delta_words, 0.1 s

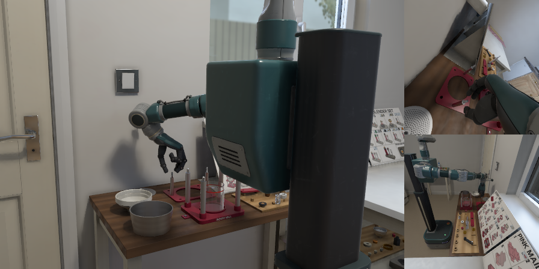R -104 340 1188, 3 100 -7, 94 0 35, 24, tips 15 27 124, 24 66 125, 6 66 125, -10 40 66, -21 39 60. Base. Camera 445, 0 18 98, 100 -2 0

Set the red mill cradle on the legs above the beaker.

R right 1 down 19 away 2 tipaway 0 open 1t500500500i500500500m500501500r500500500l500500500 B500500500
